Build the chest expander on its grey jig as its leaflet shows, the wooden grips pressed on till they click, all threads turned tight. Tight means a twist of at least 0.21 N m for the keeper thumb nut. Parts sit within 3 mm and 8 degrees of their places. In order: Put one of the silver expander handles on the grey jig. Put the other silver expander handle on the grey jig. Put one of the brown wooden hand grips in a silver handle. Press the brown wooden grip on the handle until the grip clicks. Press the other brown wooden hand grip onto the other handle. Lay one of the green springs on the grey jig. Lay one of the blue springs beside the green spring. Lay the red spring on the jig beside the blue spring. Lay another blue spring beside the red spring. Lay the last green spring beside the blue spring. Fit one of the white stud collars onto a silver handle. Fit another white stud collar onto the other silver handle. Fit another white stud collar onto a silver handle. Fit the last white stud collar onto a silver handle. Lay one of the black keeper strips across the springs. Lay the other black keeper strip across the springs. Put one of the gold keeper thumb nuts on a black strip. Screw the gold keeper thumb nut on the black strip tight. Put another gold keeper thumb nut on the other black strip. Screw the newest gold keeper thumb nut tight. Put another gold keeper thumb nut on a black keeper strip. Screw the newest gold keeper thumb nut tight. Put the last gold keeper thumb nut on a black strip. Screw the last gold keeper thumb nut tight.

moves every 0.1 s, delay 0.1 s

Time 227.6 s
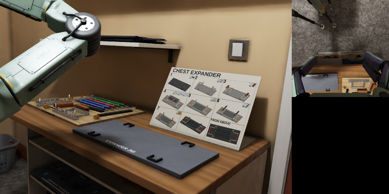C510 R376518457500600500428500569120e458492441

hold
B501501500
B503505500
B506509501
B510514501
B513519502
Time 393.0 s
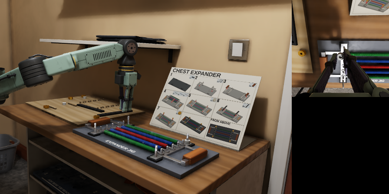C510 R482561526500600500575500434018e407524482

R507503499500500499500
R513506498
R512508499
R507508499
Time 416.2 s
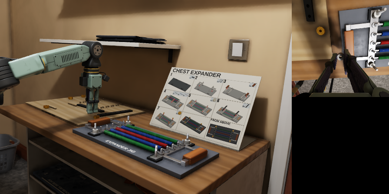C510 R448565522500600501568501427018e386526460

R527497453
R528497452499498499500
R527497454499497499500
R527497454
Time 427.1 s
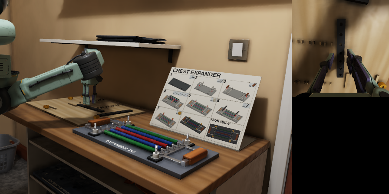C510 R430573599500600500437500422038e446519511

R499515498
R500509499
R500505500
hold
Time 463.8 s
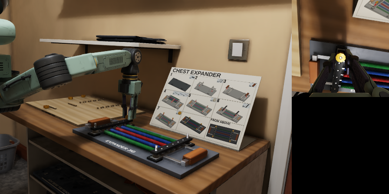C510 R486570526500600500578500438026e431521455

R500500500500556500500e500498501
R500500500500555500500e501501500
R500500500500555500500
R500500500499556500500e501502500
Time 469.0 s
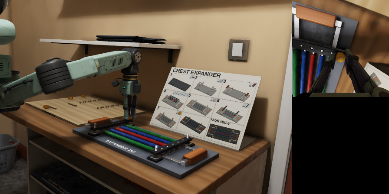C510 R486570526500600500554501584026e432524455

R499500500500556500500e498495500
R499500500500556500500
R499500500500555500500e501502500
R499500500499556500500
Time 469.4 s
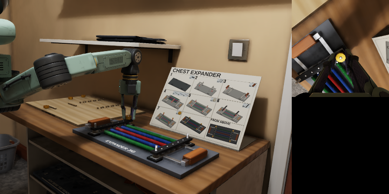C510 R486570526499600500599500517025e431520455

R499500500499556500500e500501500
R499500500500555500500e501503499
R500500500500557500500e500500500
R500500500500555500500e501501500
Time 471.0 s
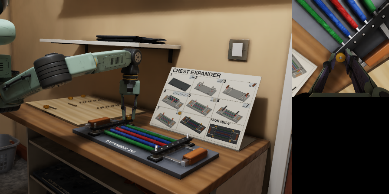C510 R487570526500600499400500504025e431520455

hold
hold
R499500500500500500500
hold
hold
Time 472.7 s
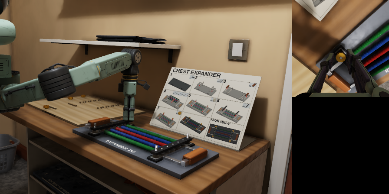C510 R486570526500600500522500402036e434529455

R500501500500445500500e499497500
R500500500500444500500
R499499500500444500500e500499500
R500500500500445500500e499497500
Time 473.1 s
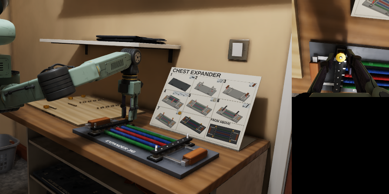C510 R486570526500600500587500450036e434529454

R500500500500444500500
R500500499500445500500e501503500
R500501500500445501500e499496501
R500500500500445501500
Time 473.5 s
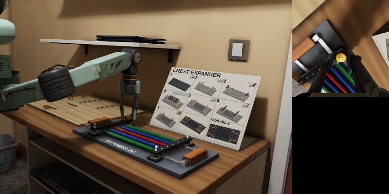C510 R486570526500600500595500531036e434530454

R500499500500443500500e499497500
R501500499500445500500e498495500
R500500499500445500500
R500500500500443500500e501502500
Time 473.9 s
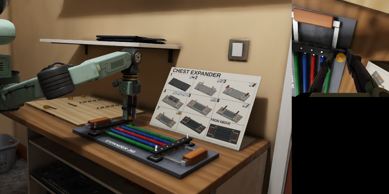C510 R486570525500600500541501591036e434528454

R501500500500444500500e499497500
R501500500500444500500
R501500500500445500500
R500500500500452500480
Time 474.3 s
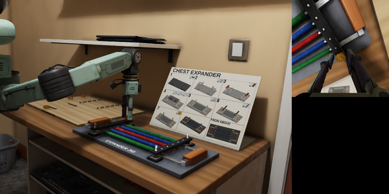C510 R486570526500600500459500591036e435530455

R500500500500491500500
R500500500500532500500
R500500500500552500500e495485500
R499500500500556500500
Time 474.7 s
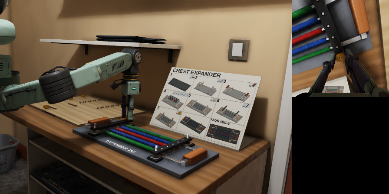C510 R486570525500600500472500596026e435529455

R499500500500557500500
R499500500500556500500
R499500500500555500500
R499500500500556500500
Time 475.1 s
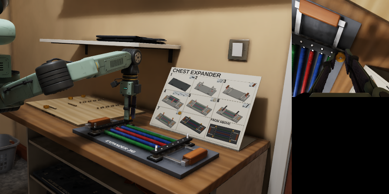C510 R486570526500600500545500589026e433525454

R499500500500555500500e497491502
R499500500500555500500e499496501
R499500500500556500500e499497501
R499500500500555500500e501501500
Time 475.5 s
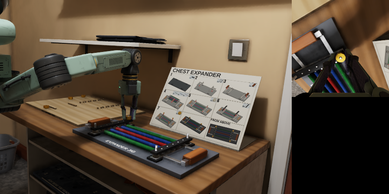C510 R486570526500600500597500526025e431521455

R499500500500555500500
R499500500500556500500e501502500
R499500500500555500500
R499500500500557501500e501501501
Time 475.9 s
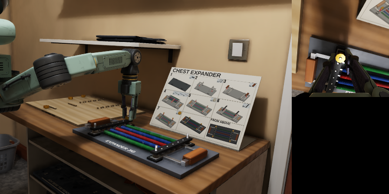C510 R486570526501600500585500448026e431521455

R499500500500558501500e502502501
R501500501500554500500
R500500501500533500500
R499500501500513500500
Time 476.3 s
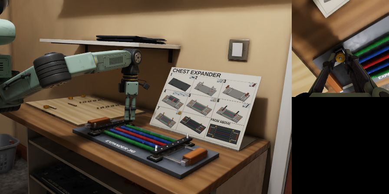C510 R487570526500600500523500403026e431520455

hold
hold
R499500501500501500510
hold
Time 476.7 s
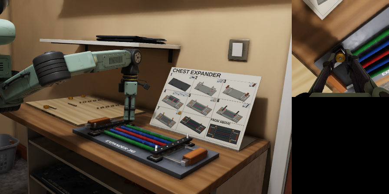C510 R486570526500600500519500402026e430519455

hold
hold
hold
R500499500
R500497500e501503499
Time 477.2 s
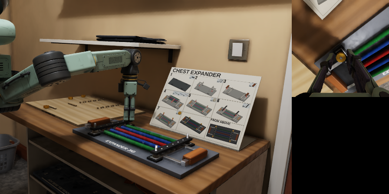C510 R486570526500600500518500402036e430519455

R498489501500499500500e503506499
R494482502500498500500e503507499
R482483505500495500500e498502497
R470491510500492500503
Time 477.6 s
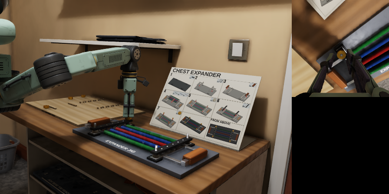C510 R485566526500600500520500402036e431520455

R462499520500490500500
R459506530500490501500
R462511537500490501500
R464514543500489501500
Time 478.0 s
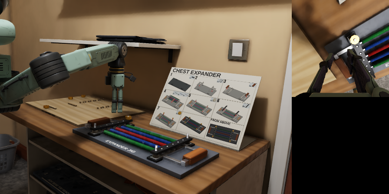C510 R470564534501600500533500405039e430519454

R468514546500489501500
R471513548500489500500
R475511549500489500500e522502535
R476508549501489500500e527515540
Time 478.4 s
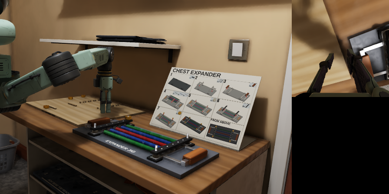C510 R454570553500600499548499412039e436519465

R478505550501489501500e526516544
R479504551501489501500
R479502552501489500500
R480500551501489500500
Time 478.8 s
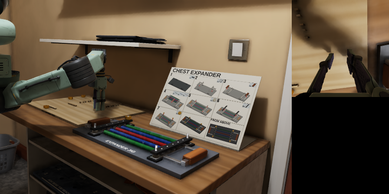C510 R444573574500600499562500421039e446523484

R481499552501489500500
R482499551500490500500
R482498552501490500500
R482498553501489500500
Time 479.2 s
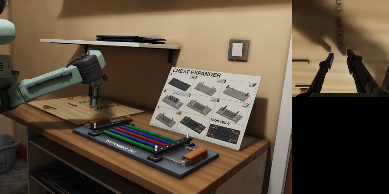C510 R434573596500600499573500432039e448521507

R483498552501489499500
R484498552501489499500
R484498551501490500500
R484500551501490500500
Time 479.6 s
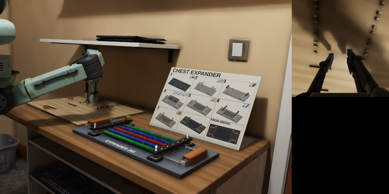C510 R426572619500600500584500446039e443522531

R484500553501489500500
R485500552501489499500
R485501553501489499500
R486502553501489500500
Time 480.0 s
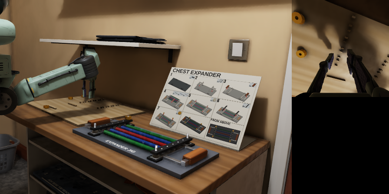C510 R417572641500600499591500460039e433524553

R487502551501489500500
R487501548501490499500
R490501537501492499500
R495500523501494499500
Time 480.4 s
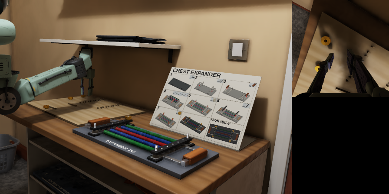C510 R410572663499600499597500475039e414529575

R499499511
R501500504
R502501501501500500500
hold
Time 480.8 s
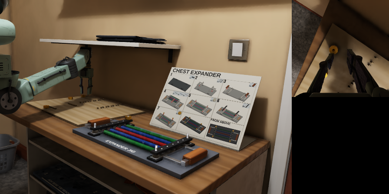C510 R408572669500600500598500480039e405530581

hold
B500506500
B500514500
B500518500
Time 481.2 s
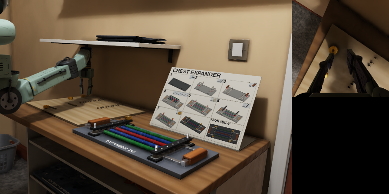C510 R408573669500600500598500480039e405530581

B500516500
hold
hold
R501499499
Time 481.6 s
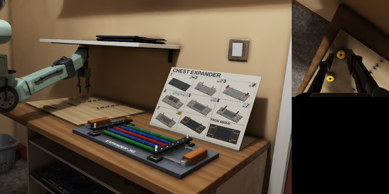C510 R403573674500600500598500480039e400530585

hold
hold
hold
hold
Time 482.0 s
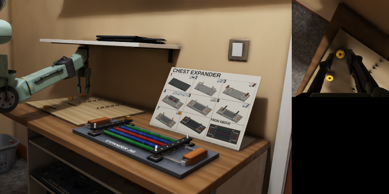C510 R403573673500600500598500480039e401530585

R500507500
R500513500
R501513500
R500509500
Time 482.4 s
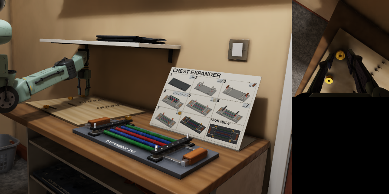C510 R403576673500600500598500480039e402531584

hold
R500501500
hold
R500500500500500500477
hold
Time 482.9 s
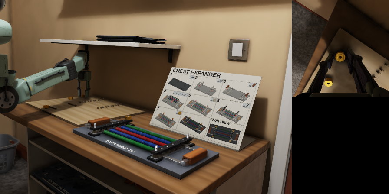C510 R403578673500600500598500480039e403532584

hold
hold
hold
hold
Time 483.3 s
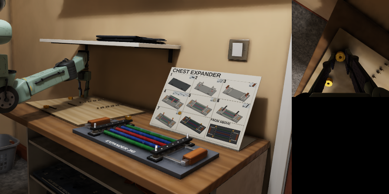C510 R403578673500600500598500480026e403532584

hold
hold
R502498498500498500500
R504494495500496500500
R509491488500493500500
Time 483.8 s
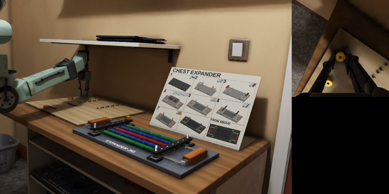C510 R404578673500600500598500481025e404532584

R515491478500489500500
R522492469500487500500
R528494462499486500500
R531495457499486501500
